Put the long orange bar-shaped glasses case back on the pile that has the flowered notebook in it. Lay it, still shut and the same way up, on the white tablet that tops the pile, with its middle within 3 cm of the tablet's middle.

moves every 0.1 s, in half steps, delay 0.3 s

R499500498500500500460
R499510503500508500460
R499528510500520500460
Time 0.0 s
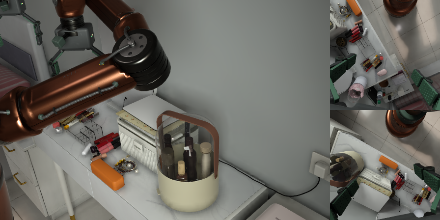C531 R432620497500600500400500505138e483575430 L359614574500600500400500505138e295563513

R498556520500542500460
R497588530500568500460
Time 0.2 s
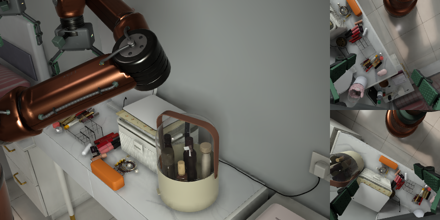C531 R432620497500600500400500505136e483575430 L359614574500600500400500505138e295563513

R496608535500588500460
R497618537500600500460
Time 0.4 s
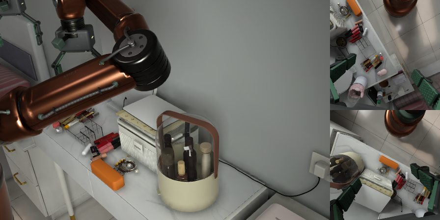C531 R432622498500600500401500511122e483575430 L359614574500600500400500505138e295563513

R497618537502604499466
R499616536503606501500
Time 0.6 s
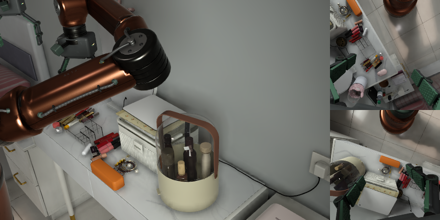C531 R432629500500600499404500529104e483575431 L359614574500600500400500505138e295563513

R498612534503606501500e498510539
R498612532503608501500
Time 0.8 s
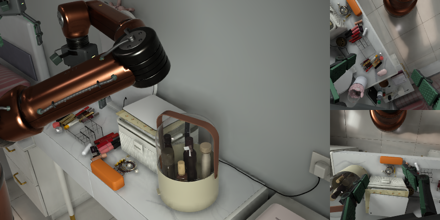C531 R432639503500600499416501554086e483575433 L359614574500600500400500505138e295563513

R498610532503608501500 L499498498
R497610530503608501500
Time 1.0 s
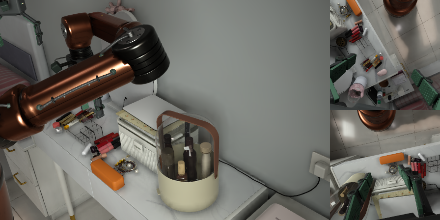C531 R432648506500600499434501576068e483574436 L359614574500600500400500505138e295563513

R496612528503608501500
R497614525502608499500
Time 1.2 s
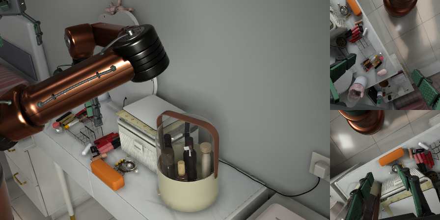C531 R432657509500600499459501591066e483575439 L359614574500600500400500505138e295563513

R497620525503608501500
R499624524503606501500e490530567
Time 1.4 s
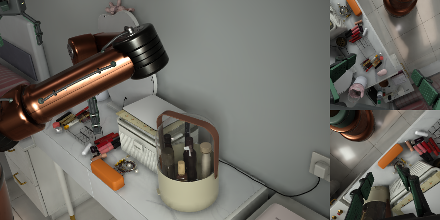C531 R432665511500600499487501599066e482575444 L359614574500600500400500505138e295563513

R499630522503600501500e491542569
R499634517503592501500
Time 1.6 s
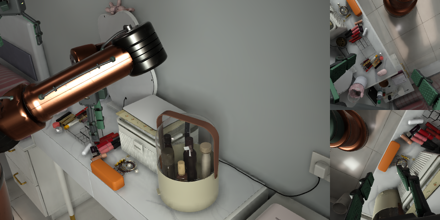C531 R432674513500600499516501599066e481576449 L359613574500600500400500505138e295563513

R497624511503570501500
R499602506503544501500
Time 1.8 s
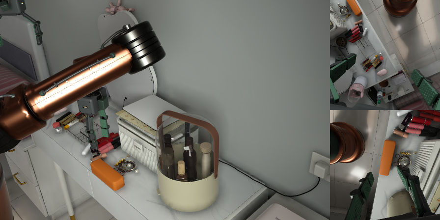C531 R432684515500600499544500590066e480577454 L359614574500600500400500505138e295563513

R499568503
hold
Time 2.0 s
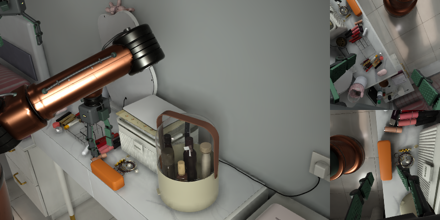C531 R432695517500600499565500576066e479581460 L359614574500600500400500505138e295563513

R500514500
R498504501500500500500
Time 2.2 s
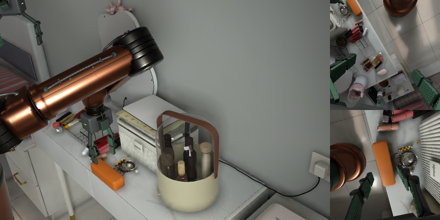C531 R432703517500600499573500568066e478584465 L359614574500600500400500505138e295563513

hold
hold
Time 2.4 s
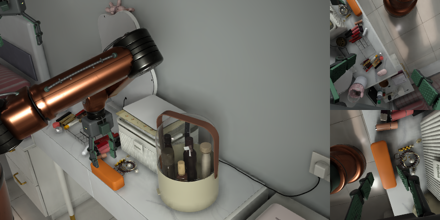C531 R432706517500600500574500567066e478586467 L359614574500600500400500505138e295563513

R499502498
R499518498
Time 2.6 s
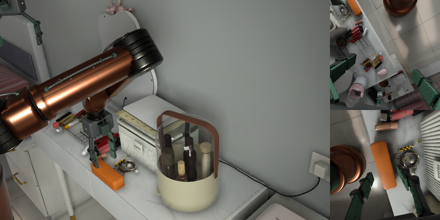C531 R432706517500600500574500567066e478586467 L359613574500600500400500505138e295563513

R499540498
R499566498
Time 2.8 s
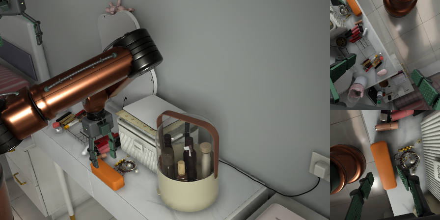C531 R432706517500600500574500567066e478586467 L359614574500600500400500505138e295563513

R500580500e486534542
R499578498e486534539
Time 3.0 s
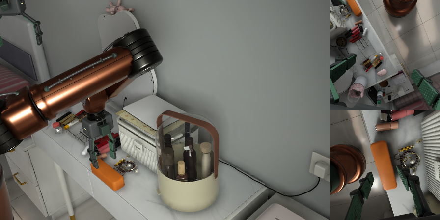C531 R431707517500600500574500567066e478586468 L359613574500600500400500505138e295563513

R500562500e486528535
R499540498
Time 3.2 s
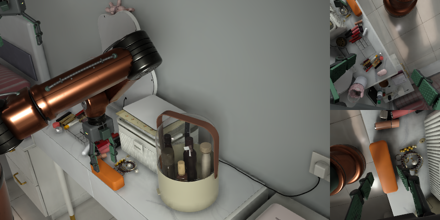C531 R431713517500600500574500567066e477588470 L359614574500600500400500505138e295563513

hold
hold
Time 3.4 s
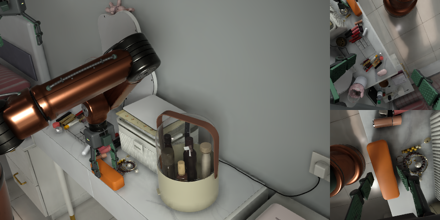C531 R432719517500600499574500567066e476591474 L359614574500600500400500505138e295563513

hold
hold
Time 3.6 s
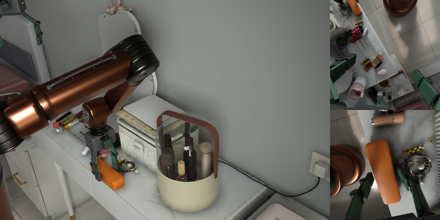C531 R431722517500600499574500567066e475593476 L359613574500600500400500505138e295563513

hold
hold
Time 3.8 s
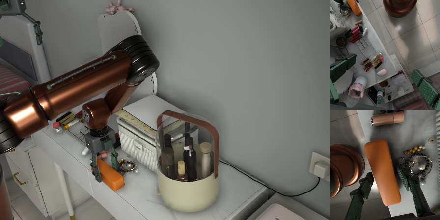C531 R432723517500600500574500567066e475594476 L359614574500600500400500505138e295563513

hold
R499498498
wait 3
R500498500500500500460
R498498501500500500460
R498498501500500500460
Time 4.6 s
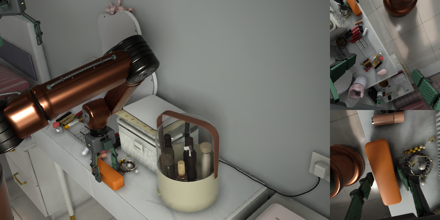C531 R431723517500600500574500567066e475594476 L359614574500600500400500505138e295563513

R498498501500500500460
R500500500500500500460
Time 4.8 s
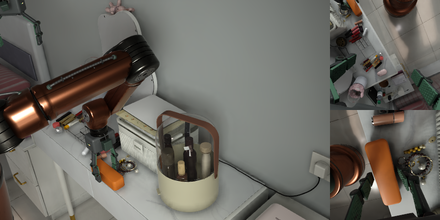C531 R431723517500600500574500567065e475594476 L359614574500600500400500505138e295563513

R500500500500500500490
R499500498500500500490
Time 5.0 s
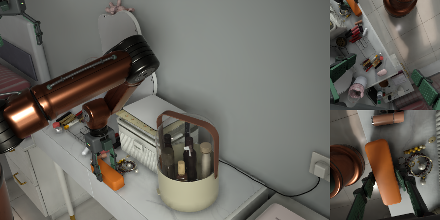C531 R431723517500600500574500567051e475593476 L359614574500600500400500505138e295563513

R499500498500500500490
R499496498
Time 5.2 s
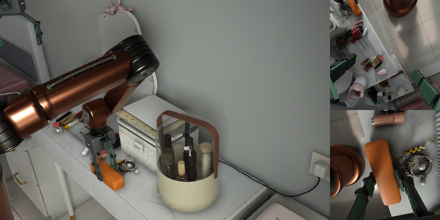C531 R431723517500600500574500567049e475593476 L359614574500600500400500505138e295563513

R499480498
R500454500
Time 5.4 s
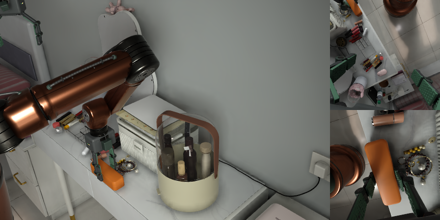C531 R431723517500600500574500567049e475594476 L359614574500600500400500505138e295563513

R502416503
R507382507
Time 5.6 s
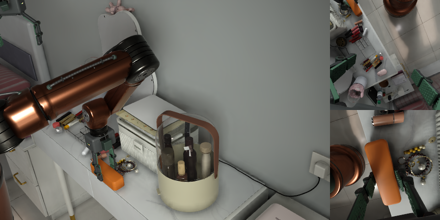C531 R431723517500600500574500567049e475594476 L359614574500600500400500505138e295563513

R512362511
R517354516e519446427
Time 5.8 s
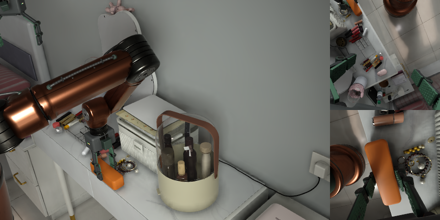C531 R431720517500600500574500567049e475592475 L359614574500600500400500505138e295563513

R525354522e514452432
R535356530500502500500e510462440
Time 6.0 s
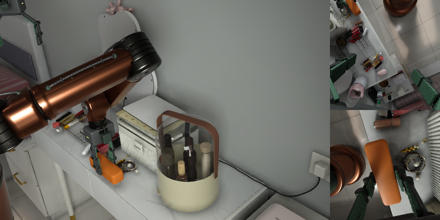C531 R432712517500600500574500567049e477589470 L359614574500600500400500505138e295563513

R546362540e508468448
R557368550500504500500
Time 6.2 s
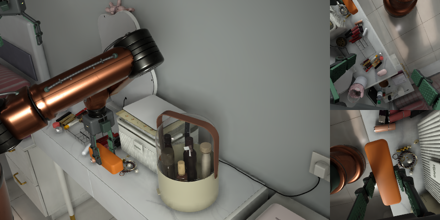C531 R433701518500600500574500567049e479585464 L359614574500600500400500505138e295563513

R567380559
R578392569499504498500
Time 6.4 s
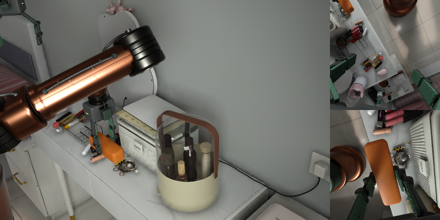C531 R435690521500600500574500567049e480581459 L359614574500600500400500505138e295563513

R591412578499504498500
R600432586499504498500
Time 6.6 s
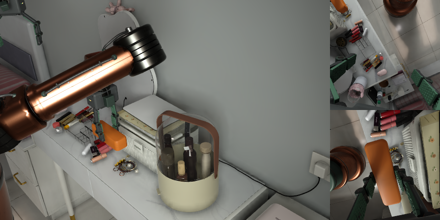C531 R440679524500600501575500566049e480579455 L359614574500600500400500505138e295563513

R606456592
R611478596502504499500
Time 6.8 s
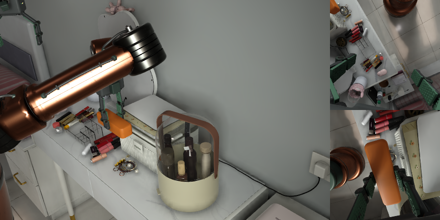C531 R445670529499600500576500566049e480578454 L359614574500600500400500505138e295563513

R611502596e476512567
R607520593
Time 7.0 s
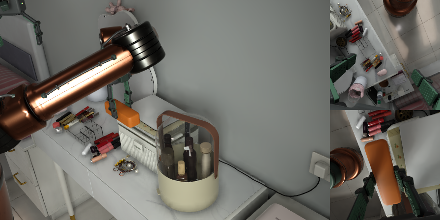C531 R453664535500600500576501565049e480577456 L359614574500600500400500505138e295563513

R590532576
R566534558
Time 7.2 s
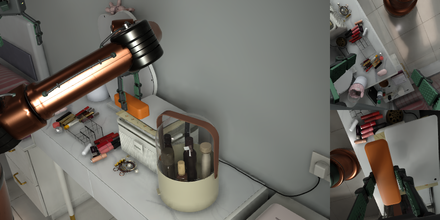C531 R462662543499600499577501564049e478578460 L359614574500600500400500505138e295563513

R540528534
hold
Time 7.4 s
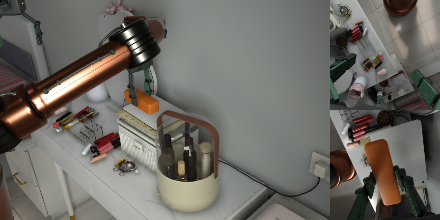C531 R470662550499600499577502563049e476579466 L359614574500600500400500505138e295563513

hold
hold
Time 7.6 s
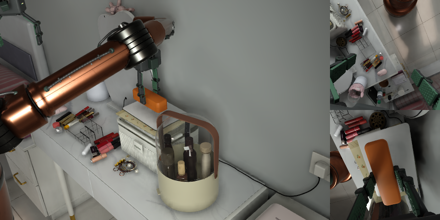C531 R477665556499600499577501563049e474582471 L359614574500600500400500505138e295563513

hold
hold
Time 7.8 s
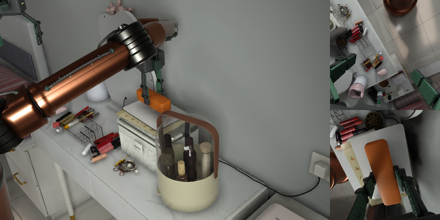C531 R479667558499600500577500563049e474583473 L359614574500600500400500505138e295563513

hold
R499510498
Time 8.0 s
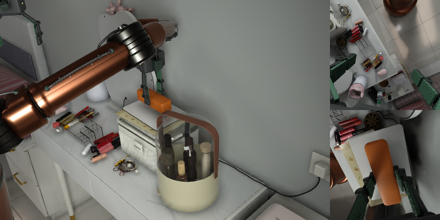C531 R479667558500600500577500563049e474583473 L359613574500600500400500505138e295563513

R499522498
R499532498
R497534499
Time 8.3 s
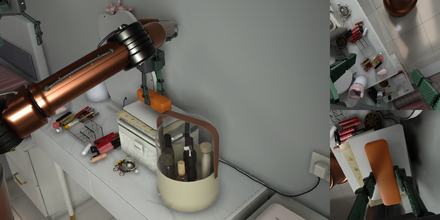C531 R479667558500600500577500563049e474583473 L359614574500600500400500505138e295563513

R498528501
R497522499
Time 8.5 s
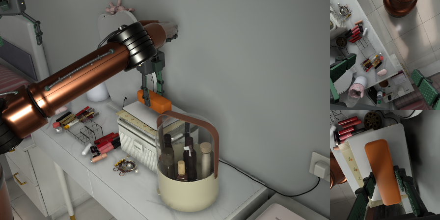C531 R479669558500600500577500563049e474584473 L359614574500600500400500505138e295563513

R499514498
hold
